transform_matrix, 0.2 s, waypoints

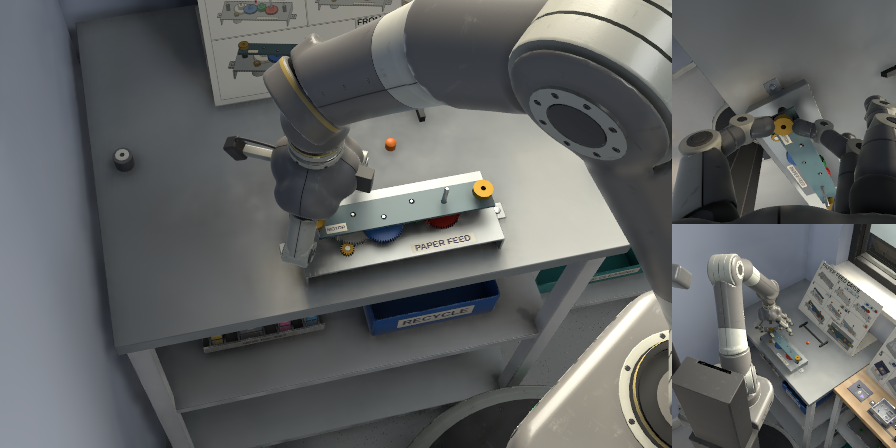R 508 69 62, 2 -3 -100, 47 -88 3, 19, tips 0 -23 157, 30 107 170, 0 20 160, -30 95 176. Base. Camera 144 446 1004, 32 -37 -87, -71 -70 4
matrix: 0.880 0.474 0.017 0.508 0.474 -0.880 -0.029 0.069 0.002 0.033 -0.999 0.062; gripper: 0.019; thumb: 0.000 -0.023 0.157; index: 0.030 0.107 0.170; middle: 0.000 0.020 0.160; ring: -0.030 0.095 0.176
base: 0.000 0.000 0.000

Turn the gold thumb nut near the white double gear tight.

matrix: 0.985 0.170 0.009 0.508 0.170 -0.985 -0.041 0.069 0.002 0.042 -0.999 0.062; thumb: 0.000 -0.024 0.157; index: 0.030 0.107 0.171; middle: 0.000 0.021 0.160; ring: -0.030 0.096 0.176
